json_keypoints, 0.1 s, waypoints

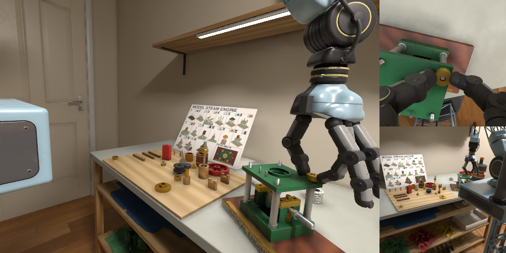R 584 -295 962, 1 1 -100, -36 -93 -1, 16, tips 0 -20 174, 30 96 176, 0 19 177, -30 95 176. Camera 132 -349 1096, 73 66 -15, 68 -74 5
{"arm": {"points": [583.2, -295.8, 1081.6, 590.3, -278.4, 961.7, 577.4, -311.8, 961.5], "thumb": [0.0, -20.4, 173.9], "index": [30.3, 95.6, 175.7], "middle": [0.0, 18.7, 177.2], "ring": [-30.3, 94.9, 176.3]}}

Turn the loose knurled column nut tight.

{"arm": {"points": [583.1, -296.1, 1079.8, 589.0, -288.0, 959.8, 576.3, -303.4, 959.8], "thumb": [0.0, 13.3, 155.5], "index": [30.3, 95.4, 175.8], "middle": [0.0, -33.0, 142.6], "ring": [-30.3, 95.4, 176.0]}}
